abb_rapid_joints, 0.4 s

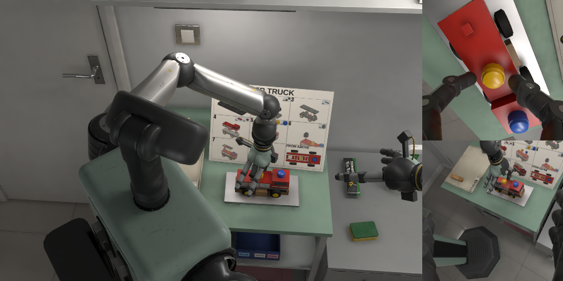R joints 90 49 -68 93 -74 40 159, 549 -108 512, -9 78 -61, 97 -8 -24, 126, tips 0 -75 145, 23 74 147, 0 74 147, -23 74 147. L joints 77 39 -104 86 -68 -9 -24, 533 248 107, -1 1 -100, 95 32 0, 34, tips 0 27 145, 23 -102 129, 0 -25 147, -23 -100 131. Torso joints 908. Base. Camera -109 -486 1443, 34 54 -77, 83 -56 -3
T_ROB_R: MoveAbsJ [89.5,49.4,-67.7,93.0,-73.7,39.6,159.0], vmax, fine, tool0;
T_ROB_R: g_MoveTo 126.1;
T_ROB_R: Set_thumb [0.0,-75.3,145.1];
T_ROB_R: Set_index [23.0,73.6,146.7];
T_ROB_R: Set_middle [0.0,73.6,146.7];
T_ROB_R: Set_ring [-23.0,73.6,146.7];
T_ROB_L: MoveAbsJ [77.0,39.0,-103.8,86.0,-67.9,-8.7,-24.5], vmax, fine, tool0;
T_ROB_L: g_MoveTo 34.3;
T_ROB_L: Set_thumb [0.0,26.7,145.1];
T_ROB_L: Set_index [23.0,-102.2,129.5];
T_ROB_L: Set_middle [0.0,-25.4,146.7];
T_ROB_L: Set_ring [-23.0,-100.3,131.2];
Set_torso [907.7];
Set_base [0.0,0.0,0.0];

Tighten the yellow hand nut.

T_ROB_L: MoveAbsJ [71.4,39.5,-94.8,84.9,-72.4,-13.3,22.4], vmax, fine, tool0;
T_ROB_L: Set_thumb [0.0,26.6,145.2];
T_ROB_L: Set_index [23.0,-101.9,129.4];
T_ROB_L: Set_middle [0.0,-24.9,146.7];
T_ROB_L: Set_ring [-23.0,-102.9,128.8];
Set_base [0.0,0.1,0.0];
